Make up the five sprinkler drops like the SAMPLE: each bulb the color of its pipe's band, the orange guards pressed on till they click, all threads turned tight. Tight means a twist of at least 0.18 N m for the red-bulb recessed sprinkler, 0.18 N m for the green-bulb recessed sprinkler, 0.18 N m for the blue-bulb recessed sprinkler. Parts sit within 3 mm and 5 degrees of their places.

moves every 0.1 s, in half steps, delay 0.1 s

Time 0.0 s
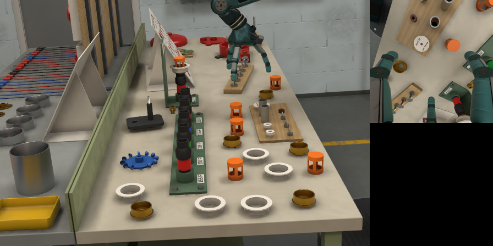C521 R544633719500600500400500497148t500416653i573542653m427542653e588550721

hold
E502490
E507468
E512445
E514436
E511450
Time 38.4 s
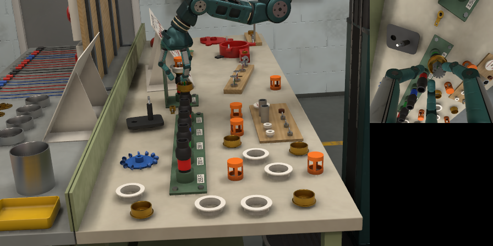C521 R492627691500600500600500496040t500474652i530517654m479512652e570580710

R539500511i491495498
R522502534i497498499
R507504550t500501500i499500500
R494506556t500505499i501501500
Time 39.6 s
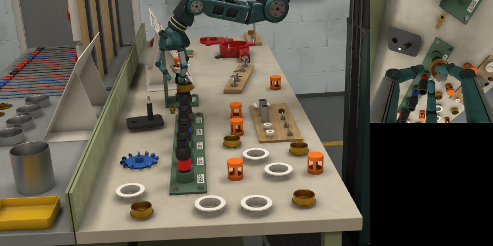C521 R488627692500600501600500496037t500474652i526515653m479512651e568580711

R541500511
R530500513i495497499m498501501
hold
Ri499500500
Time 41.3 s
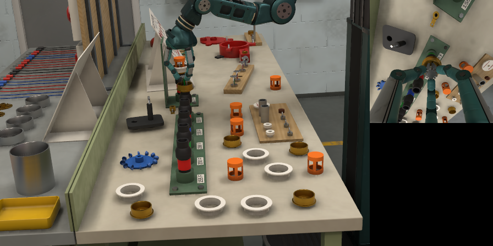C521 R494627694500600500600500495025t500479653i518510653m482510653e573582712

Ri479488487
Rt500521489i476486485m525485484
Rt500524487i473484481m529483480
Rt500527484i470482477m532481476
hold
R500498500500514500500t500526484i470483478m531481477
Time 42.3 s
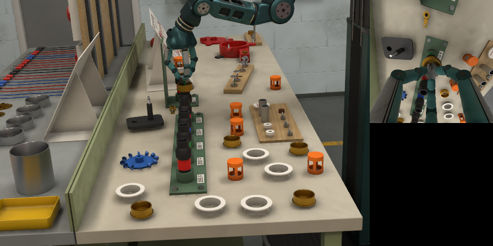C521 R493627694500600499592500461021t500482652i516509651m484509652e571581710

R502498500502526500500m532480475
hold
hold
Rt500521489i475486484m526484483
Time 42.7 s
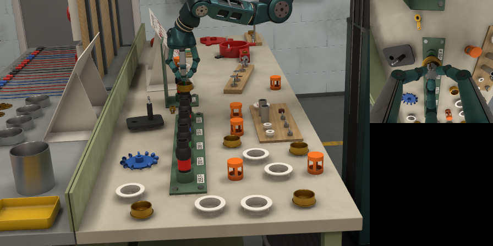C521 R493627694500600500587500452021t500482652i517510651m484510652e570580709

Rt500507497i491495496m509494496
Rt500499500i501500500m499500500
Rt500499500
Rt500499500i501501500m499501500
Rt500499499i502501499m499501499
Rt500495500i505503500m496503500
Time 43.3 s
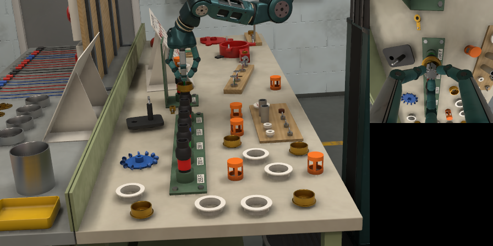C521 R494627694500600500587500451027t500479652i519511652m481511652e570580709

Rt500487499i510506500m489506499
Rt500483500i514508501m486508500
Rt500485500i513508501m487508500
hold
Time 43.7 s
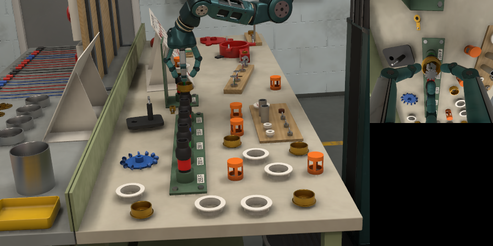C521 R494627694500600500587500451052t500465652i529517652m471517652e570580709

hold
hold
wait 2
R500494500
R500488500
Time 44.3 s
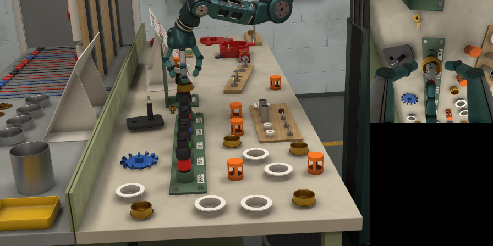C521 R494627694500600500587500451065t500459652i535520653m465520652e570580709

R500482500
R500478498
R510468490500496500500
R524464478500490500500
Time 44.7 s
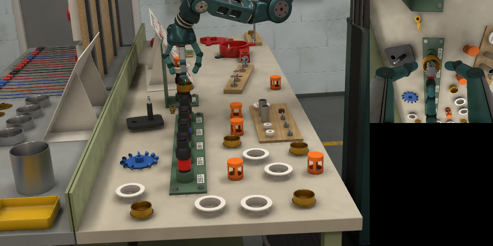C521 R494624694500600500587500451065t500459652i535520653m465520652e569580708

R548474458500480498500
R568490439500470498500
R576504428500466500500
R578512428500466500500
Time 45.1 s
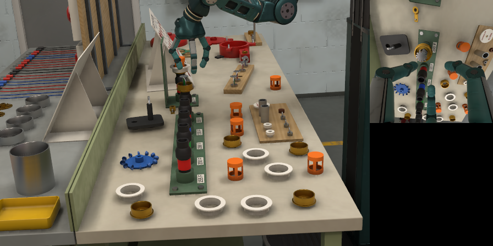C521 R505618683500600500594500466065t500459652i535520653m465520652e578583707

R578520428498466498500
R576524428498464498500
R575528430498466500500
R575530430498466500500
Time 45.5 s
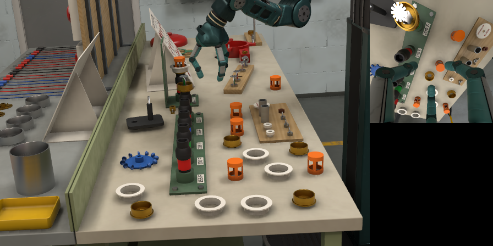C521 R521623668500600500600500491065t500459652i535520653m465520652e588585707

R575532430500466500500
R575532430500466498500
R575534432498468498500
R573536432498468500500
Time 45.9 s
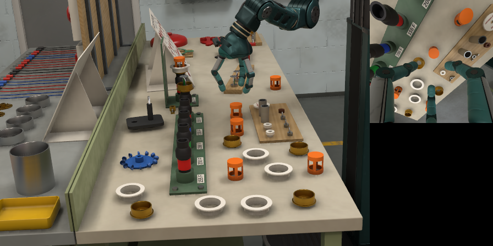C521 R535628655500600501599500513065t500459652i535520653m465520652e592586707

R573536432498468500500
R573536432498466498500
R573538432498468498500
R573540434498468500500
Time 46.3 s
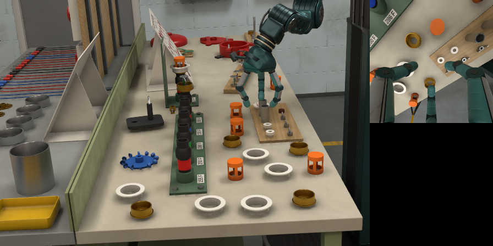C521 R553637639500600501592500539065t500459652i535520653m465520652e597586704

R573542434498468500500
R568542435498468500500
R558536445498474500500
R544532459498480498500
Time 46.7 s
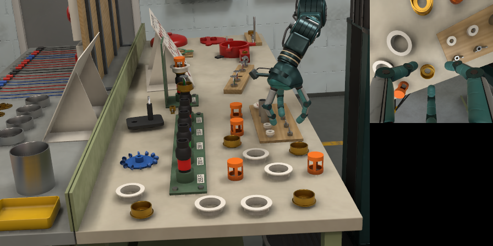C521 R568646625500600501580500559065t500459652i535520653m465520652e598585698

R529522475498488498500
R517514485498494500500
R507508493500496500500
R503506496500498500500
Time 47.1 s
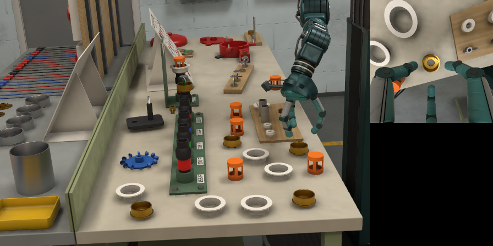C521 R573650620500600500576500565065t500459652i535520653m465520652e599584696

hold
hold
hold
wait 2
R497516504t500501500i499500500
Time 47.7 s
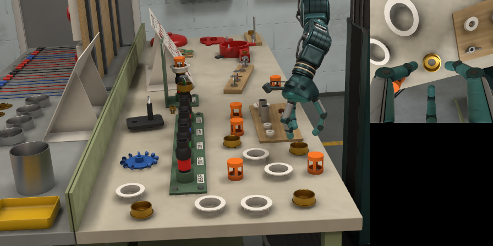C521 R573651619500600500575500566065t500459652i535520653m465520652e599584695

R495532503t500507498i490494497m509495498
R495544503t500502500i498499500m501499500
R498546502t500505499i493496498m506496499
R500540500t500514497i484491495m516491495
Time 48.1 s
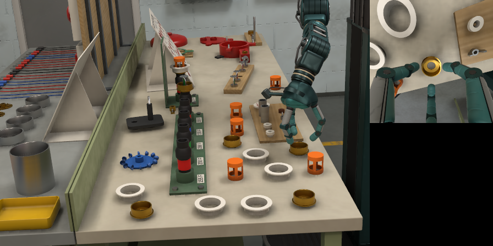C521 R573657620500600500575500566055t500463651i530517651m469518651e599584694

R500528498t500501500i498499500m502499500
R500516500t500496502i506503502m495503502
Rt500493502i508504502m493504502
hold
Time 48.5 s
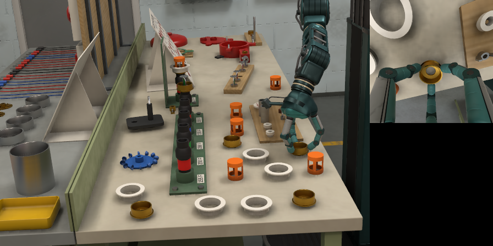C521 R573663620500600500575500566053t500464652i529517652m470517652e598583692

Rt500499500i502501500m498501500
Rt500503500i498499500m502499500
Rt500505500i496498500m504498500
Rt500505500
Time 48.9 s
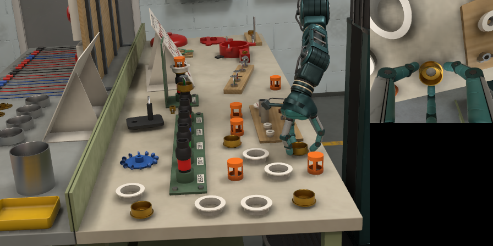C521 R573663620500600500575500566059t500462653i533519652m467519652e598583692

Rt500505500i496498500m504498500
Rt500505500i496498500m504498500
Rt500505500i496498500m504498500
Rt500500499i496498500m499500500
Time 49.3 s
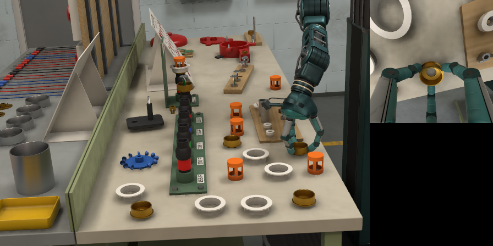C521 R573663620500600500575500566048t500468653i528516652m471517652e598583692

Rt500504499i495497499m505497499
Rt500511496i488493495m513493495
Rt500517494i481489491m521488491
Rt500517494i480489491m521488491
R500498500
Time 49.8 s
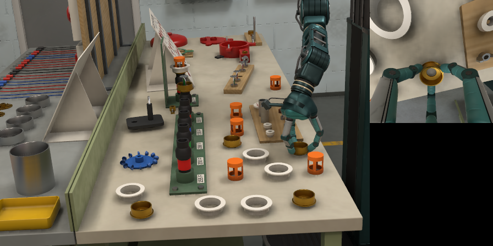C521 R573663620500600500575500566044t500470652i526515652m473515652e598583692

R500494500m519489491
R500488500
R498482500
R481472505500504500500
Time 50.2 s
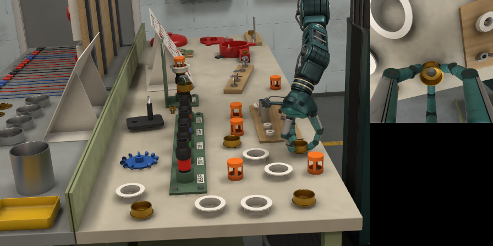C521 R573661620500600500575500566044t500470652i526515652m473515652e598583693

R460462509500508500500
R432452515500512500500
R414444517500516500500
R403442520500518500500
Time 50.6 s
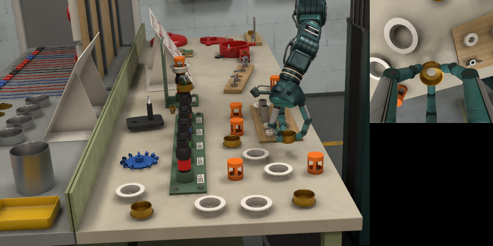C521 R560652623500600500580500560044t500470652i526515652m473515652e595584695

R401444521500518500500
R401446521500518500500
R401446521502518500500
R401446521502518500500
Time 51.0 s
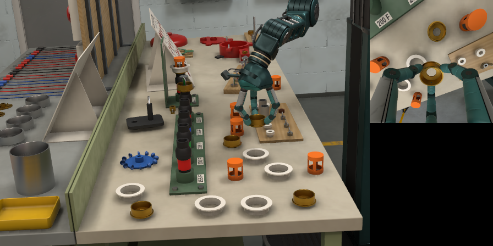C521 R539640627500600500588500548044t500470652i526515652m473515652e587582693

R401446521500518500500
R399448521500518502500
R401448521502518502500
R401448523502520500500
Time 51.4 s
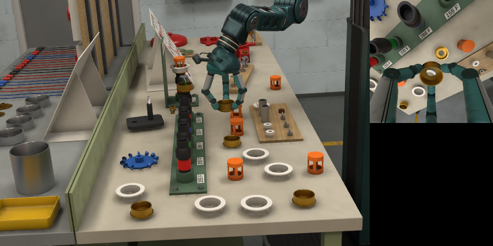C521 R517629632500600500593500536044t500470652i526515652m474515652e576577689

R403450522500518500500
R414456517500516500500
R431464514500514502500
R454474510500510502500
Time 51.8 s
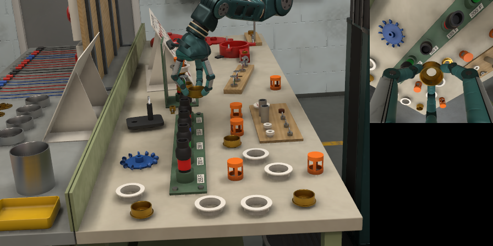C521 R499620636501600500597499525044t500470652i526515652m474515652e564569685

R472484507
R487492504
R492494501500502500500
hold
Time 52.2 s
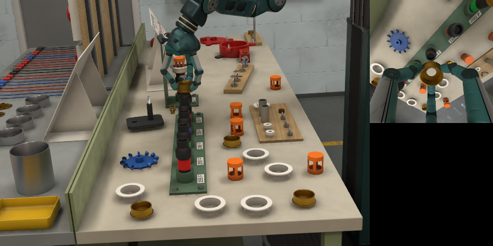C521 R495617637500600500597500522044t500470652i526515652m474515652e561567684

hold
hold
hold
hold
R495522507
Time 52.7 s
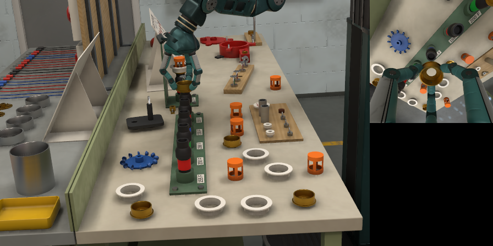C521 R495617637501600500598500522044t500470652i526515652m474515652e561566684

R490544512
R489560514
R490562510
R495554507
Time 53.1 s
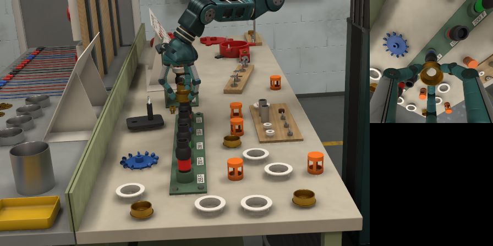C521 R493627639501600500598499522044t500470652i526515652m474515652e561567685

R498538502500500502500
R500528500
R502520500
Ri481488491m518488492
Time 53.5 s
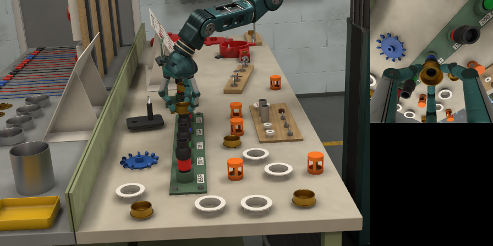C521 R493635639500600500598500522044t500470652i526515652m474515652e560566685

hold
R500506502
hold
hold
Rt500512496i486491494m514491495
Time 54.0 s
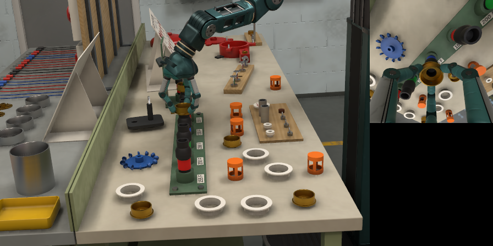C521 R493635639500600500598500522044t500470652i526515652m473515652e560566685

Rt500504499i495497499m505497499
Rt500499500i501500500m499500500
Rt500499500
Rt500498500i501501500m499501500
Rt500498500i502501500m499501500
Rt500494500i505503500m495503500
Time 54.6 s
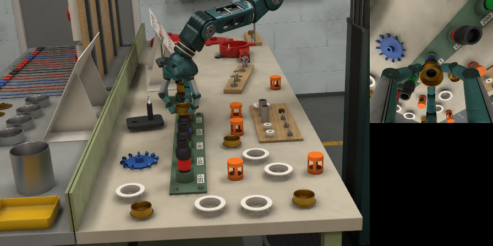C521 R492636639500600500598500522048t500468652i528516652m471517652e560566685

Rt500489500i509505500m491505500
Ri507504500m491505500
Rt500495500m496502500
R500498498t500499500
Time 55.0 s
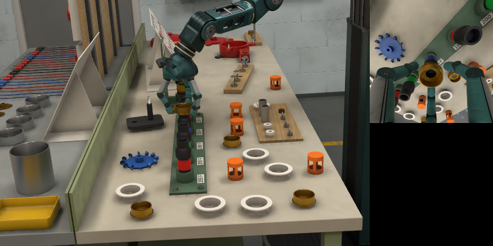C521 R493636639500600500598500522067t500458652i535520652m463521652e560566685

R500490498t500501500m502499500
R500482500
R500476500t500501500
R502472502
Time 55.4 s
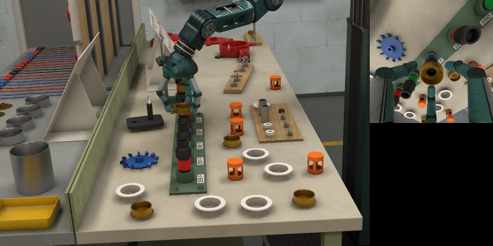C521 R493634639500600500598500522067t500458652i536521652m464521652e560566685

R506460501500502500500
R516450501500508500500
R538450501500520500500
R560462502500530498500
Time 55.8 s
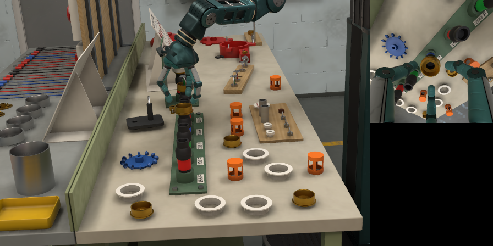C521 R494626639500600500598500520066t500458652i536521652m464521652e562568686

R573486501500534498500
R577508501502536498500
R577532503502538498500
R573548503502538500500
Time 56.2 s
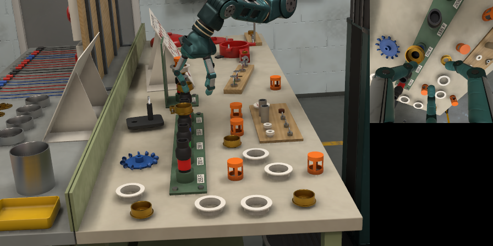C521 R510623640500600500600500493066t500458652i536521652m464521652e573575687

R567566502500534500500
R561580501500530498500
R546588502500522498500
R530584501500516500500
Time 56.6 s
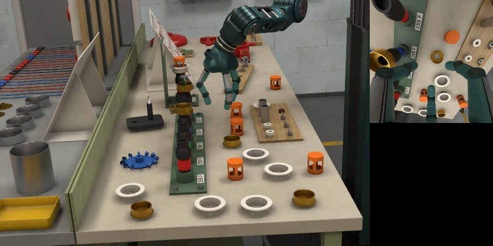C521 R524637640500600500595500469066t500458652i536521652m464521652e580578688

R518566501
R506542499
R502526500500500500500
R500516500
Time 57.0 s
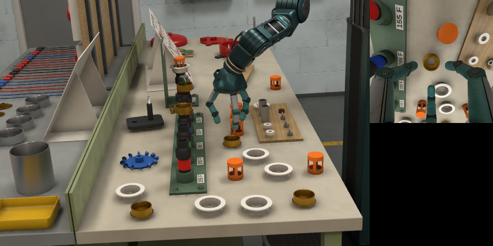C521 R527650640500600500593500464066t500458652i536521652m464521652e580577687

hold
R500500500
hold
hold
R500500500
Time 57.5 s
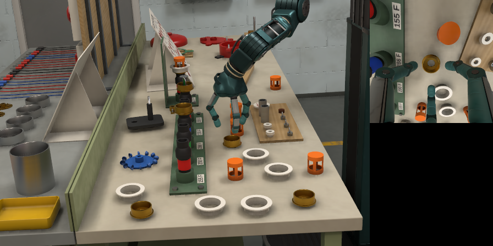C521 R527651640500600500593500464066t500458652i536521652m464521652e580577687

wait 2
R498516500t500503500i498499500m502499500
R498532500t500502500
R498542500t500507498i491495498m509495498
R498546500t500502500i497498500m502499500
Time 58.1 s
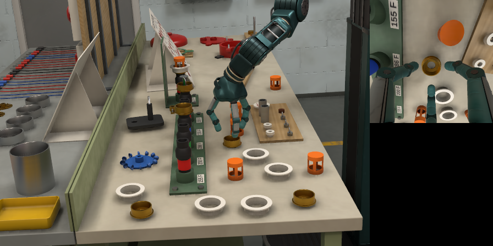C521 R527656640500600500593500464063t500460652i535520652m466520652e579576685

R500540500t500506499i493496499m507496499
R500528500t500499501i502501501m498501501
R500514500
hold
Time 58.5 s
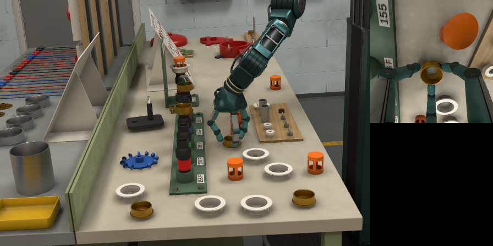C521 R527664640500600500593500464055t500464652i531518652m469518652e576572681

hold
hold
Rt500503500i498499500m502499500
Rt500505500i496498500m504498500
hold
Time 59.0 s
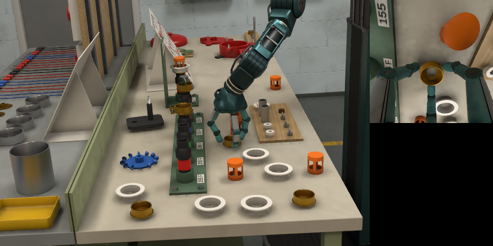C521 R527664640500600500593500464054t500465652i531518652m470518652e576572681

Rt500505500i496498500m504498500
Rt500505500i496498500m504498500
Rt500505500m504498500
Rt500503499i496498499m504498499
Rt500509497i488493496m511493496
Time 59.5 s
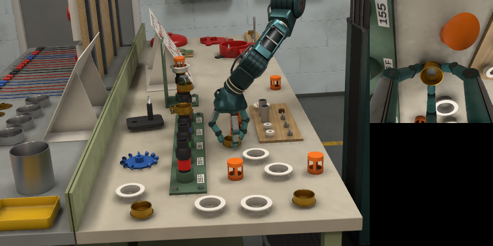C521 R527664640500600500593500464044t500470652i527516652m474515652e576572681

Rt500515494i481489492m519489492
Rt500516493i479488490m520488490
Ri480489491m520489491
R500498500t500515494
R500494500
R500488500
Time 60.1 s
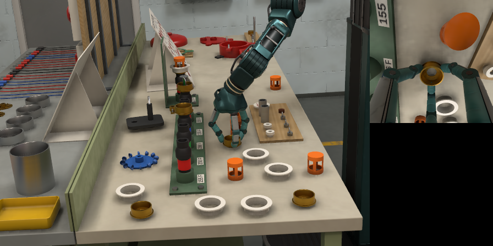C521 R527663640500600500593500464044t500471652i527516652m474515652e576573681

R500482500
R497466504
R491448506500498500500
R477428516500494500500
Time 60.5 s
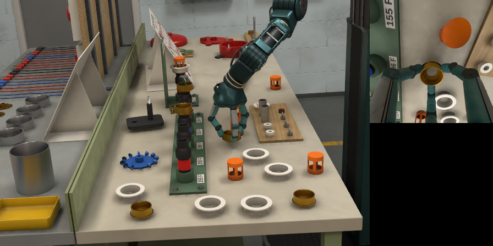C521 R526656641500600500594500465044t500471652i527516652m474515652e578576685

R463416528500492498500
R451414538500488498500
R442418543500486500500
R437424546500484500500
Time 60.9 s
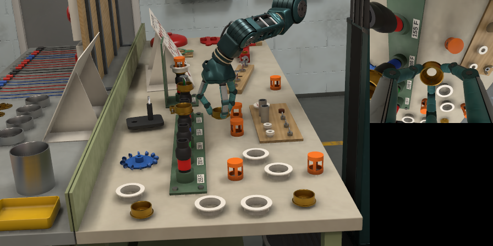C521 R516638648500600500596500472044t500471652i527516652m474515652e577579692

R435428547502484500500
R433432549502484500500
R433436547500484500500
R442448543500486500500
